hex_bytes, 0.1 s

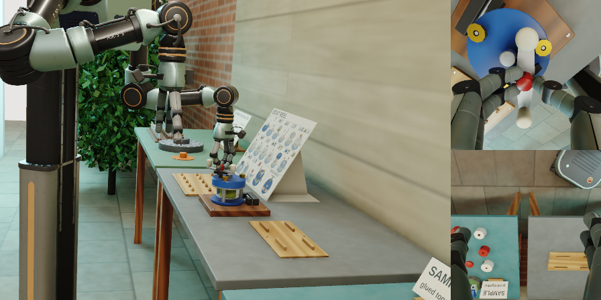R -106 170 1135, 3 100 0, -30 1 95, 126, tips 0 -75 146, 12 74 147, -12 74 147. L 12 368 1770, -1 100 0, -60 0 -80, 10, tips 0 15 144, 12 -11 145, -12 -13 145. Base. Camera 519, 1 18 98, 100 -7 0

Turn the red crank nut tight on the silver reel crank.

8008008008008008000008008008008008008008008008007EF8078027F77FB9E0FFF8008008008008037F3800800800800800800
